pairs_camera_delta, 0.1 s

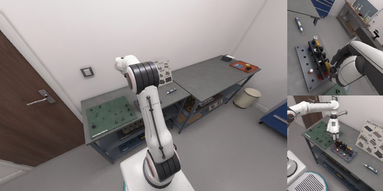R -33 -15 840, -1 72 70, 92 28 -28, 31, tips 22 40 177, 34 92 178, 9 92 178, -14 59 82, -32 58 74. Base. Head -28 45. Camera 745, 0 -71 -70

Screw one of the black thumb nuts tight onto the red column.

position x=-2 y=+1 z=-1 rotation rx=+0.0 ry=-17.8 rz=-17.6 thumb thumb_x=+0 thumb_y=+0 thumb_z=+0 index index_x=+0 index_y=+1 index_z=+0 middle middle_x=+0 middle_y=+0 middle_z=+0 ring ring_x=+1 ring_y=-1 ring_z=+5 little little_x=+1 little_y=-2 little_z=+8 | base forward=+0 left=+0 turn_left=+0.0 | head pan=+0.1 tilt=+0.0
